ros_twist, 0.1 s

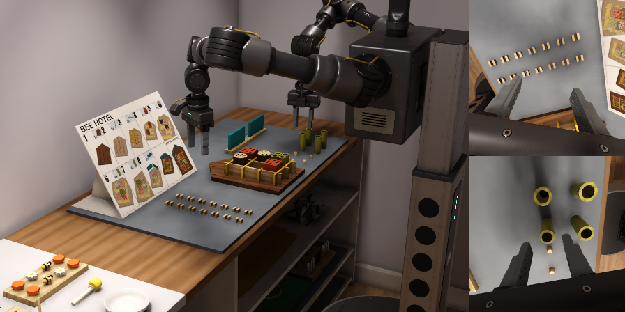R 427 -239 864, 0 0 -100, -99 -13 0, 42. L 510 361 959, 0 0 -100, 87 -50 0, 68. Base. Camera -487 1998 1681, 44 -82 -36, -88 -47 0

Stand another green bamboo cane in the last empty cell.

right_twist: {linear: {x: 0.003, y: -0.002, z: -0.099}, angular: {x: 0.00, y: 0.00, z: 0.00}}
right_gripper: {position: 0.042}
left_twist: {linear: {x: 0.000, y: 0.000, z: 0.000}, angular: {x: 0.00, y: 0.00, z: 0.00}}
left_gripper: {position: 0.068}
cmd_vel: {linear: {x: 0.000, y: 0.000}, angular: {z: 0.00}}
